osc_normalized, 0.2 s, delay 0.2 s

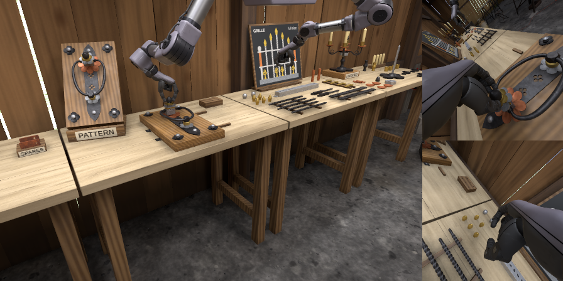R 230 -301 1033, 0 0 -100, 90 43 0, 14, tips 16 26 108, 23 66 110, 5 43 74, -11 40 66, -27 38 59. L 318 362 948, -1 -3 -100, 16 99 -3, 24, tips 13 -26 125, 22 -65 126, 5 -64 125, -12 -43 56, -28 -40 51. Base. Camera -871 847 1323, 77 -46 -43, -53 -85 -3

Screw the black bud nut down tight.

[0.000, 0.000, 0.000, 0.000, 0.000, 0.000, 0.71, 0.000, 0.000, 0.000, 0.000, 0.000, 0.000, 0.000, 0.000, 0.000, 0.000, 0.000, 0.000, 0.000, 0.000, 0.000, 0.003, -0.001, -0.003, 0.007, 0.004, 0.667, 0.31, 0.001, 0.019, -0.007, 0.007, -0.031, -0.006, 0.000, -0.036, -0.005, -0.001, 0.001, 0.017, -0.001, 0.004, 0.016, 0.000, 0.000, 0.000]
